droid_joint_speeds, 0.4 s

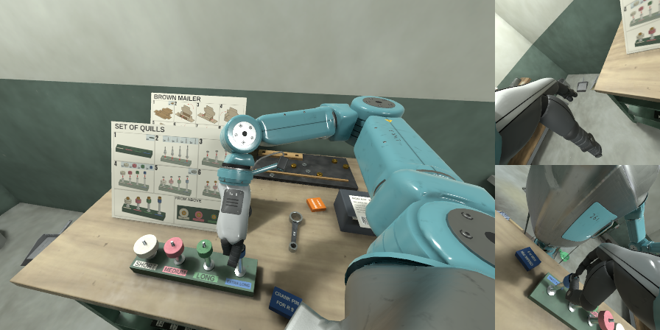R joints 106 67 -93 131 126 -73 -65, 310 -192 955, 0 0 -100, -55 83 0, 6, tips 18 31 107, 18 60 109, 6 45 63. L joints 64 41 -30 122 46 -109 45, 516 235 1001, 0 0 -100, -100 0 0, 96, tips 15 12 123, 21 -106 124, 4 -106 125. Torso joints 239. Base. Head -46 36. Camera 157 -63 1308, 56 -58 -59, -72 -70 0

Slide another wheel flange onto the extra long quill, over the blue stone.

[0.02, 0.00, 0.02, 0.00, 0.02, -0.02, 0.01, 0.93, -0.001, -0.015, 0.007, -0.003, 0.019, 0.008, 0.000, 0.000, 0.000, 0.00, 0.00, 0.00, 0.00, 0.00, 0.00, 0.00, 0.00, 0.000, 0.000, 0.000, 0.000, 0.000, 0.000, 0.000, 0.000, 0.000, 0.000, 0.000, 0.000, 0.000, 0.00, 0.00]
